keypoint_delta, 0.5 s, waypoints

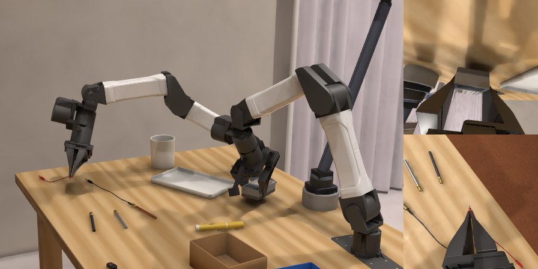R -349 579 1691, -14 85 -51, -98 -18 -2, 4. L 157 620 1682, 34 81 48, -82 0 58, 56. Camera 658, 0 26 96, 100 -2 0

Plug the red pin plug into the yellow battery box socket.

R550414518459494502478482487 L477474467468493505467495547
